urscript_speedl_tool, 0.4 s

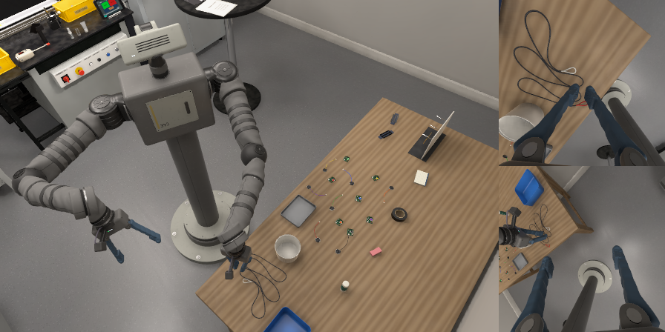R -418 1011 450, 35 93 -14, -89 28 -35, 124. L -112 1234 469, 0 100 0, -93 0 36, 13. Camera 1300, -5 80 60, 100 6 0

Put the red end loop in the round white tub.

speedl(in_tool([0.000, 0.000, 0.000, 0.00, 0.00, 0.00]), a=5) # right
rq_move(0) # right
speedl(in_tool([0.002, -0.002, 0.095, 0.00, 0.00, 0.00]), a=5) # left
rq_move(229) # left
